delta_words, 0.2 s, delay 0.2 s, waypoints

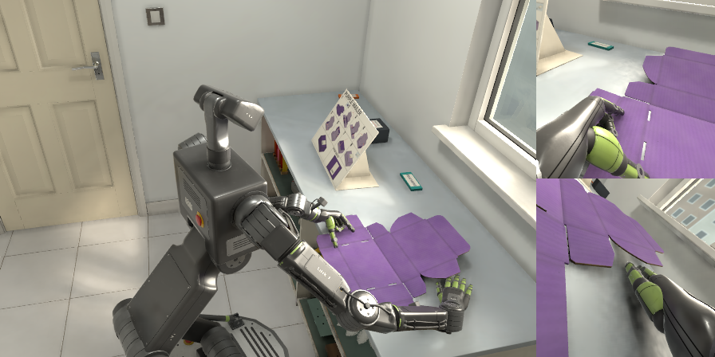R 588 1183 1000, 28 92 28, 34 -36 87, 30, tips 55 104 74, 27 144 97, 4 153 102, -18 145 97, -40 123 85. L 285 1133 1284, 51 74 -44, -65 -1 -76, 68, tips 17 9 124, 17 -103 125, 6 -44 74, -10 -40 66, -21 -39 59. Base. Camera 1905, 1 56 83, 100 -1 0

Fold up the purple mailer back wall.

R left 7 up 2 away 49 ccw 2 close 1t500500500i500501498m500500500r500499500l500499500 L down 8 near 1 tipleft 1 close 2t497499500i497500500m500499501r500500500l500500500 B500501500
